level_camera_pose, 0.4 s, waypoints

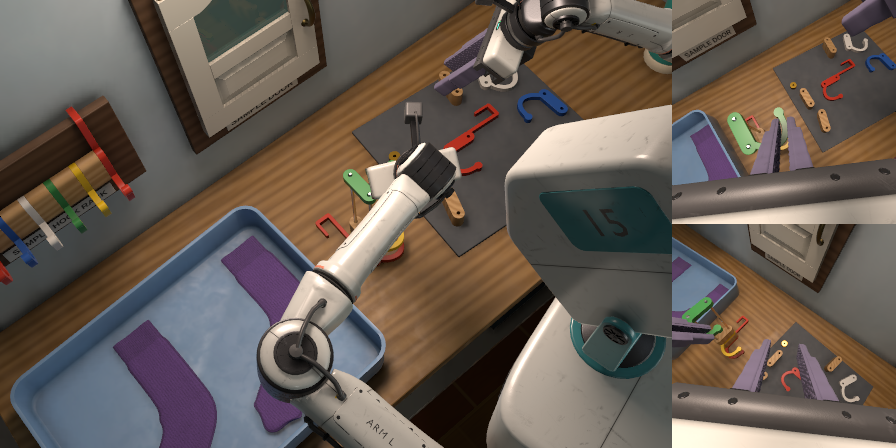R 109 998 806, -54 82 21, 36 0 93, 42. L 24 1071 665, -12 85 52, 97 -1 23, 11. Base. Camera 1331, -7 88 47, 100 8 0
R527749452446582521536500593042 L506768416488585552597499523011 B500500500

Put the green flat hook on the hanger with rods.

R527750452 L506790416488585552597499523000
